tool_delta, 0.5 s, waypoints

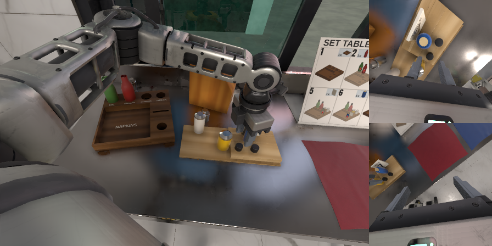R 383 211 63, 23 90 37, 85 0 -53, 110. L 175 376 300, 9 100 2, 22 0 -97, 42. Base. Head 32 47. Camera 466, 0 73 68, 100 0 0

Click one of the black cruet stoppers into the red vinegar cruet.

R500500500 L496499548500500500500 B500500500 E499500
